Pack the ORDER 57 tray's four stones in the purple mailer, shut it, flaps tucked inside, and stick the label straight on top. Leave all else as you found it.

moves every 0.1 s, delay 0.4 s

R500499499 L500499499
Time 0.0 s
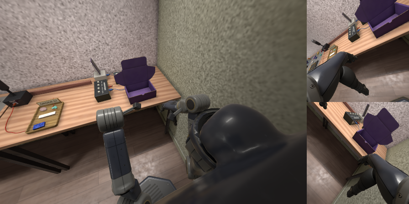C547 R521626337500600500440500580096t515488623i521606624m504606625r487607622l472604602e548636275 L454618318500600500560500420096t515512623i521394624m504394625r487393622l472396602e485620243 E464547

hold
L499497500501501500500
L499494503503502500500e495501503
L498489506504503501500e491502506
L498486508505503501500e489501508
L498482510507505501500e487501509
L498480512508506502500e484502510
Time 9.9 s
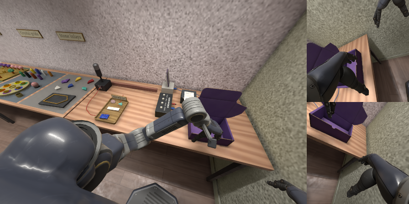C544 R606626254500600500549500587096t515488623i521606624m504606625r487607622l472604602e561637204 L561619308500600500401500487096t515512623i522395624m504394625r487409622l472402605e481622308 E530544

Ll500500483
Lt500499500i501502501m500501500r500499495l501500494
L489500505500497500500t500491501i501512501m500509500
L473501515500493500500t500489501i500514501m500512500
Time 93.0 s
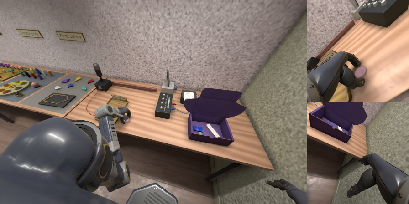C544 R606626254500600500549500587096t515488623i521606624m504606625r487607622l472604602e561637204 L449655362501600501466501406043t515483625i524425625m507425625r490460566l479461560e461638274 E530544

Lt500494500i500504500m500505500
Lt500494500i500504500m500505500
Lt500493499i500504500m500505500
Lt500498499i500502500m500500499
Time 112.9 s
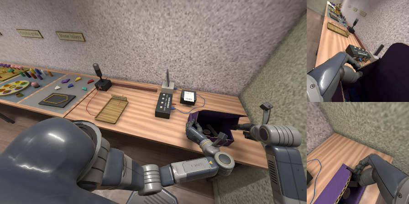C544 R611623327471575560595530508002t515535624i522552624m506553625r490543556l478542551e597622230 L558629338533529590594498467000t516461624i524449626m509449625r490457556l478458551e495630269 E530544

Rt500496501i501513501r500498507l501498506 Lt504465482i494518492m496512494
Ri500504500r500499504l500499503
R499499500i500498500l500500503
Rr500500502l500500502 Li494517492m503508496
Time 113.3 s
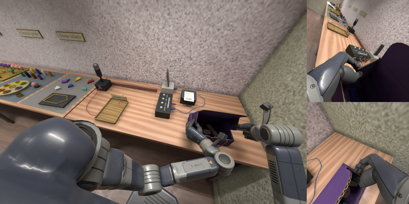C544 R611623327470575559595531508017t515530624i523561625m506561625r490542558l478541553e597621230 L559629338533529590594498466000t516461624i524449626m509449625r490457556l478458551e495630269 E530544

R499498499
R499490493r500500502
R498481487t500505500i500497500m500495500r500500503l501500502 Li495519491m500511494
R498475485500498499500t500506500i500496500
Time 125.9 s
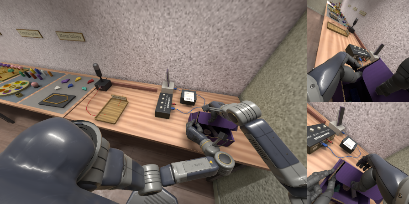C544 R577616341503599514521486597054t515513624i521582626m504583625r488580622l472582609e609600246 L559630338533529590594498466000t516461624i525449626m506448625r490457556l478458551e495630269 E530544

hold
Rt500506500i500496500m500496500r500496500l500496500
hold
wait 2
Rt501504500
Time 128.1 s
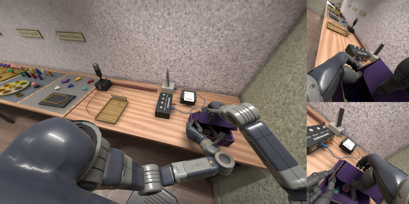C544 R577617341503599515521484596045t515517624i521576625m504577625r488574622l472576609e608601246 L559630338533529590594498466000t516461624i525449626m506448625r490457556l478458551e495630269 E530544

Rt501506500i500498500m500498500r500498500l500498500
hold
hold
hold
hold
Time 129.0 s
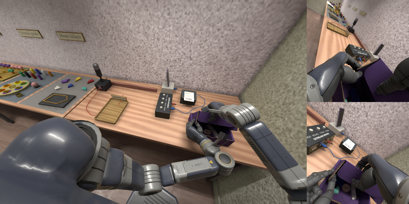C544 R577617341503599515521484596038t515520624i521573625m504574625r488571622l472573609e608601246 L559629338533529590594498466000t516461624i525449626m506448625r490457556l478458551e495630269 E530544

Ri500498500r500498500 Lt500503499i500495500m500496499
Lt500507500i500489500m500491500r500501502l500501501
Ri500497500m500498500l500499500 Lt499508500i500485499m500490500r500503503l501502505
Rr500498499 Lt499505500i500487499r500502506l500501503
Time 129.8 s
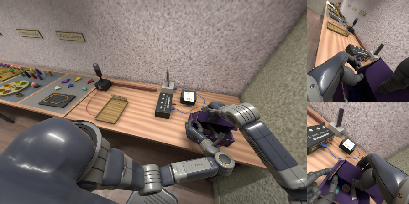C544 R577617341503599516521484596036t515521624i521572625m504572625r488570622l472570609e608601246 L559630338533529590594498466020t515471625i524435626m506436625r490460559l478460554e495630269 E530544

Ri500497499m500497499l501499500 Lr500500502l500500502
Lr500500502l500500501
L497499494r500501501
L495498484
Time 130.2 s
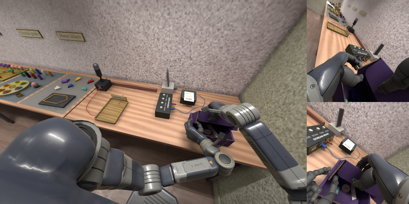C544 R577617341503599516521484596035t515522624i521572625m504572625r488570622l472570609e608601246 L559630338533529590594498466021t515471624i524435626m506435626r490459564l479461558e495630269 E530544

L493497477
L492496475
L487495477
L478494480
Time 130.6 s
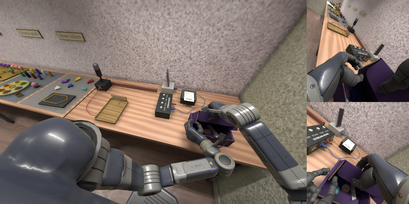C544 R577617341503599516521484596034t515522624i521571625m504572625r488570622l473569609e608601246 L558629335533529590594498466021t515471624i524436626m506435626r490460566l479461559e494631268 E530544

R499502497502501499500 L470492486
R498506493507501498500 L465489493
R497509491510500498500 L463486500
R497510490511500498500e496520474 L463483506
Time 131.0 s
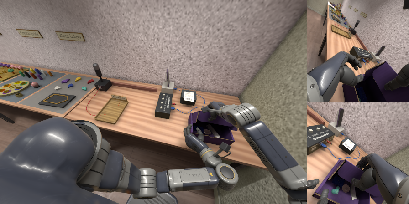C544 R577617341503599516521484596034t515522624i521572625m504572625r488570622l473569609e608601246 L552627325533529590594498466021t515471624i524436626m506435626r490460566l479461559e488633266 E530544

R497510490511500497500 L466483509
R497511491511500497500 L471485509
R498511491511500498500 L479489506
R498512491511500498500 L490495502
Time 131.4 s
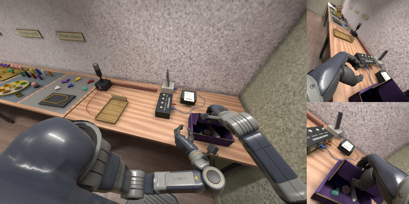C544 R577620339506596529521471593034t515523624i521572625m504572625r488570622l473569609e607608238 L537622324534530589594498466021t515471624i524436626m506435626r490460566l479461559e476637266 E530544

R498512492511501497500 L498499500
R498512493512501497500
R498513493512500498500
R498513493511500498500
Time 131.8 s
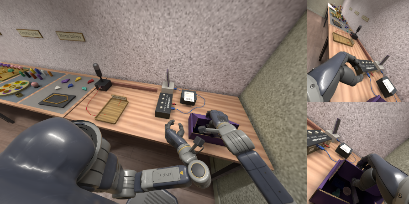C544 R577624336510589544519455587033t515523624i521572625m504572625r488570622l473569609e602619225 L528617327533530589594498466021t515471624i524436626m506435626r490460566l479461559e470638266 E530544

R498509493507500498500t500502500i500498500m500499500
R497503491502500499500t500499500i500499500m500499500r500499500e494503489
R496499489498500501500t500499500i500501500m500501500r500501500l500502500e505497494
R497497488496500501500t500498500i500502500m500502500r500503500l500503500
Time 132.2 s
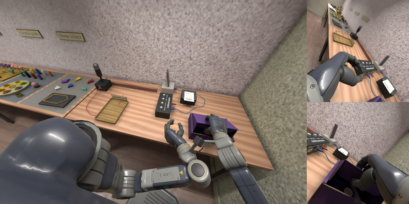C544 R576629333513579559517439578033t515523624i521572625m504572625r488570622l473569609e589629212 L528617327533529590594498466021t515471624i524436626m506435626r490460566l479461559e470638266 E530544

R497497489495500501500t501502500i500500499m500500499r500501500l500501500
R497498491494500501500t501501500i500501500m500500499r500501500l500502500
R497499493493500502500t500494500i500507500m500507499r500510499l500512500
R498500494492500502500t500489500i500512500m500512500r500513499l501514500
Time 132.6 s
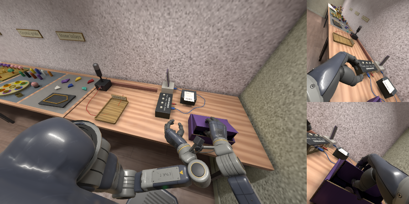C544 R575629329513580559517440578041t515519624i521574625m504575626r488573622l473571609e589628208 L528617327533529590594498466021t515471624i524436626m506435626r490460566l479461559e470638266 E530544

R498501494492500502500t500492500m500509500r500511499l500512500
R498501495493500502500t501489500i500509500m500508500r500508500l500507500
R498501495493500501500t500493500i500505500m500504500l500504500
R498502495493500501500t500497500l500502500
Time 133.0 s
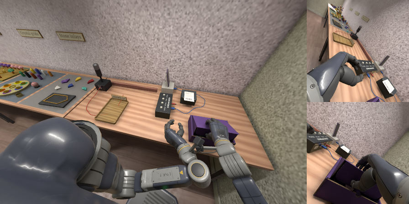C544 R574629326511586550519449584055t515513624i521582625m504582625r488582622l473581610e594626210 L528617327533529590594498466021t515471624i524436626m506435626r490460566l479461559e470638266 E530544

R498504495493500501500l500503499
R498507495494500501500i500498500m500498500
R498509495495500501500m500497500
R498511495495500501500i500497501m500496500
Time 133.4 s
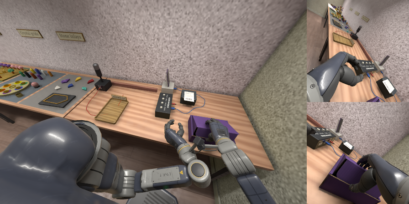C544 R574630323509591541520458589074t515503624i521592625m504592625r488590622l473589609e597623214 L528617327533529590594498466021t515471624i524436626m506435626r490460566l479461559e470638266 E530544

R498511496496500501500
R498511497497501501500i500497501m500495500
R498510497
R499509498m500494500
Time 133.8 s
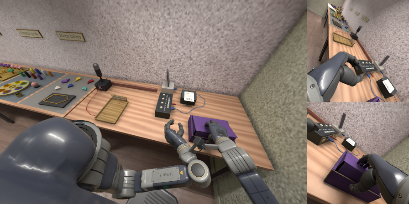C544 R573633321508594533520466592073t515504624i521592625m504592625r488590622l473591609e598623215 L528617327533529590594498466021t515471624i524436626m506435626r490460566l479461559e470638266 E530544

R499508498i500498500
R499508499
R499506499i500500499m500495500
hold
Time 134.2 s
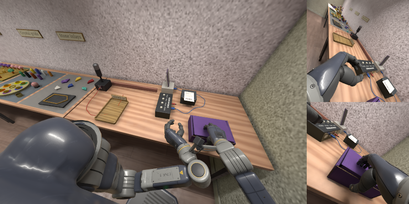C544 R573638320507595531521468592071t515504624i521590626m504591625r488590622l473591609e596624213 L528617327533529590594498466021t515471624i524436626m506435626r490460566l479461559e470638266 E530544

Ri500501500m501495500
Rm501494500
hold
R499496500
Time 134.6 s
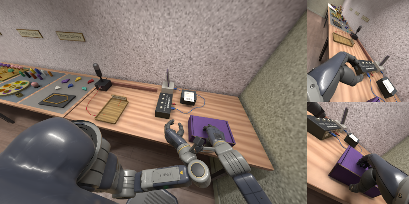C544 R573640320507595531521468592071t515504624i521590625m504590625r488590622l473591609e595625212 L529617327533529590594498466021t515471624i524436626m506435626r490460566l479461559e470638266 E530544

R499485500e510492509
R502477501499498500500t500505500i500496500m500494500r500495500l500495501e516487512
R506477503498495500500m499495500l500495501
R511482506497491499500t500505500i500496500m499495500r500495500l500496500 L502500504500502503500t500505500i499495500m500495500
R515488508496487499500t500505500i500496500m500495500r500495500l499501499 L507501513501505510500
R518493510496484499500i500496500m500495500r500495500l499503498 L511502519501507514500
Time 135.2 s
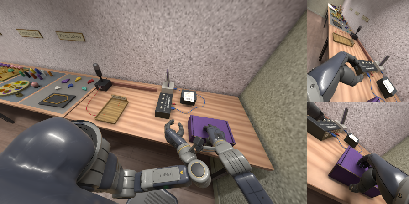C544 R573636320507595531521469593068t515504624i521590626m505585625r488590622l473591609e599622215 L528617327533529590594498466021t515471624i524436626m506435626r490460566l479461559e470638266 E530544

R520495511496484498500t500504500i500496500m500495500r500495500l499503498 L513503521501508515500
R521495510495484498500t500504500i500495500m500495500r500495500l499503498 L513503521501508515500
R520494510495483499500t500504500i500495500m500495500r500495500l499503498 L512502521502508515500
R519494511496483499500t500504500i500495500m500495500r500495500l499508498 L512502520502508515500
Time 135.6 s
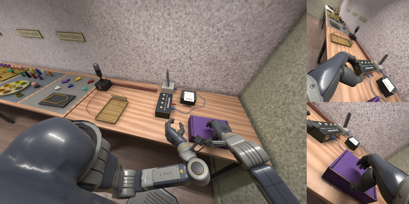C544 R578629323504596526505474596056t515511624i521584626m504578625r488583622l473583611e610611218 L531618331534532588592508461029t515475624i523431626m506431626r490460566l479461559e470638267 E530544

R519495511496484499500t500504500i500495500m500495500r500495500 L512502520501507516500
R519496511495484499500t500504500i500495500m500495500r500495500e508479517 L512502520501507516500
R520495511495484499500t500504500i500494500m500495500r500495500e505482520 L512502520501508515500
R519495511496483498500t500504500i500494500m500495500r500495500e502485524 L512502520501508515500
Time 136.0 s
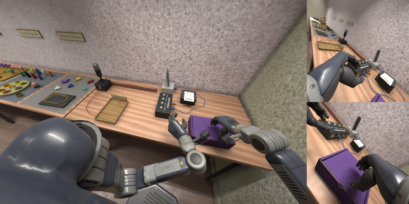C544 R588628328501598519480481596045t515515624i521578626m504572625r488577622l473582611e618598222 L537619340536539585583529451030t515476624i523431626m506431626r490460566l479461559e471638268 E530544

R519495511496483498500t500504500i500494500m500495500r500495500 L512502520501508515500
R519495511495483498500t500504500i500494500m500495500r500495500 L512503521502508515500
R519495511495483498500t500504500i500494500m500495500r500495500 L513502521502508515500
R519496511495484498500t500504500i500494500m500495500r500495500 L513502520501507515500
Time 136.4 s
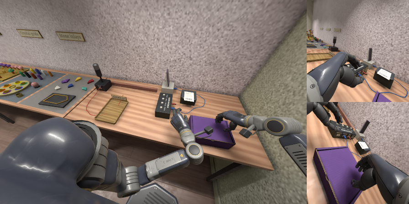C544 R597626333498599512457488590034t515520624i521572626m504566625r488571622l472590609e620590230 L543621349535547581567547443030t515476624i523431626m506431626r490460566l479461559e474637269 E530544

R520496511495484498500t500504500i500494500m500495500r500495500 L513503520501507515500
R515496508497487499500t500504500i500494500m500495500r500495500 L513502520501508515500
R506497503t500505500i500494500m500495500r500495500 L512502520501508515500e511496505
Rt500505500i500494500m500495500r500495500 L512502519501508514500
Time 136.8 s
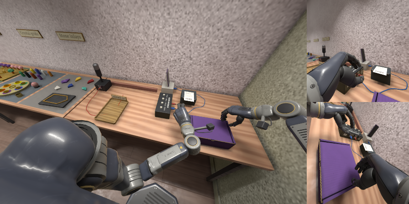C544 R606624338499600504435496576023t515524624i521564626m504560625r488565622l472590609e618583244 L549622359532554578547562437030t515476624i523431626m506431626r490460566l479461559e477637271 E530544

Rt500505500i500493500m500496500r500495500 L513502519501508515500
Rt499505500r500495500 L513502520502507515500
Rt499505500i500496499r500495500 L513502520502508515500
Rt500505500 L513502520501508515500
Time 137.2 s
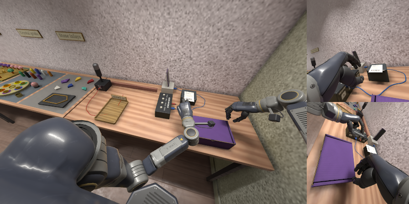C544 R611623340499600501425499566011t515529625i521557626m504554625r488558622l472590609e615579251 L554624368528560575524571434030t515476624i523431626m506431626r490460566l479461559e481635274 E530544

Rt500505500 L513502521501507515500
Rt500505500 L510501515501506511500
Rt500505500 L504500506
Rt500502499i500498500 L499499501500501501500
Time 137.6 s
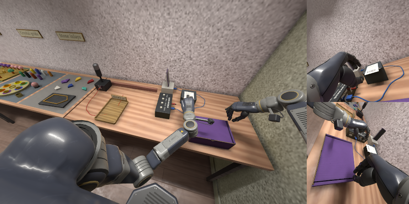C544 R611623340499600501425499566000t515535625i521550626m504551625r488552622l472590609e615579251 L560626377522565573499575434030t515476624i523431626m506431626r490460566l479461559e486632279 E530544

Rt501507498i500496499m500498499 L498499499
Rt501511495i499493497m500497498
Rt502515494i499492496m500496498
Rt501505499i500497499m500499500 L500506502
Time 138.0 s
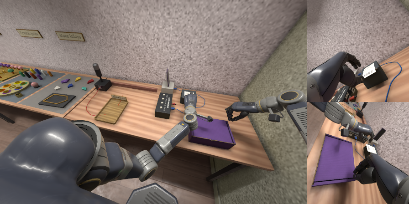C544 R611623340500600501425499566000t515540625i521552626m504550625r488551622l472590609e615579251 L564627382518567572484574435030t515476624i523431626m506431626r490460566l479461559e489631282 E530544

Rt501502499i500497499m501500500 L500518506
Ri500497499 L501525510
L502526514
Rm500499500 L503520518
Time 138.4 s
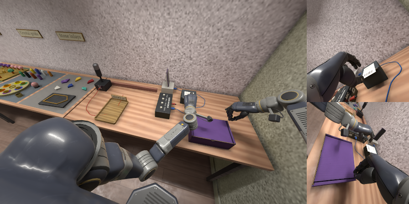C544 R611623340500600501425499566000t515543623i521551625m504549625r488551622l472590609e615579251 L564627382518567572484574435030t515476624i523431626m506431626r490460566l479461559e489631282 E530544

L504510521
L504502520
L503499517
L502498510
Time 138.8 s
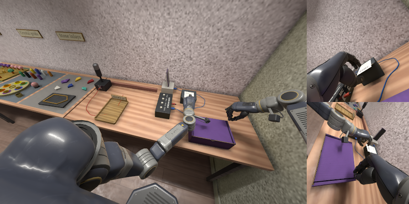C544 R611623340500600501425499566000t515541624i522551625m505550625r488551622l472590609e615579251 L565637388517567572484574435030t515476624i523431626m506431626r490460566l479461559e490629286 E530544

L500498504
L499499500
hold
Lt500495500i500507500m500505500
